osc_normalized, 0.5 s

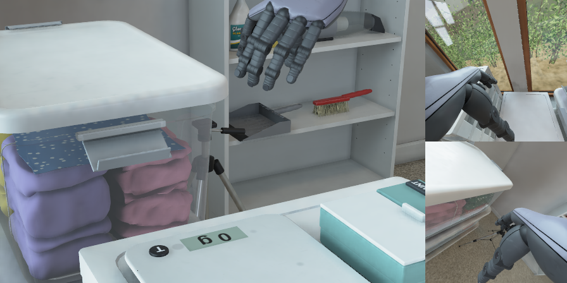R 639 16 984, 0 0 -100, 100 0 0, 96, tips 15 -12 123, 26 105 124, 5 106 125, -16 106 122, -40 102 103. L 316 376 1093, 26 13 -96, 20 -98 -8, 96, tips 15 12 123, 26 -105 124, 5 -106 125, -16 -106 122, -40 -102 103. Base. Camera -261 1055 1333, 66 -66 -36, -70 -71 -1

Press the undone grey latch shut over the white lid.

[0.000, 0.000, 0.000, 0.000, 0.000, 0.000, -1.00, 0.000, 0.000, 0.000, 0.000, 0.000, 0.000, 0.000, 0.000, 0.000, 0.000, 0.000, 0.000, 0.000, 0.000, 0.000, 0.000, 0.000, 0.000, 0.000, 0.000, 0.000, -1.00, 0.000, 0.000, 0.000, 0.000, 0.000, 0.000, 0.000, 0.000, 0.000, 0.000, 0.000, 0.000, 0.000, 0.000, 0.000, 0.220, -0.440, 0.168]
